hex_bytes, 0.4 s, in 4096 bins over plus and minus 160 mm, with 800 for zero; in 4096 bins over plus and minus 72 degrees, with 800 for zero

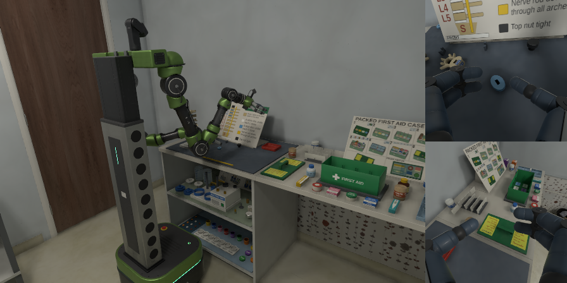R 284 378 1609, 84 46 -29, -27 -11 -96, 49, tips 0 -34 130, 12 32 131, -12 32 131. L -3 636 1882, 53 47 70, 70 22 -68, 38, tips 0 28 129, 12 -27 131, -12 -27 130. Base. Camera 1507, -2 32 95, 100 6 0

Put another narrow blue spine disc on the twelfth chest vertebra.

7FD7FB7FD8008008009D18008008008008008008008008007A18038B280680A806B3A800800800800800800800800800800800800
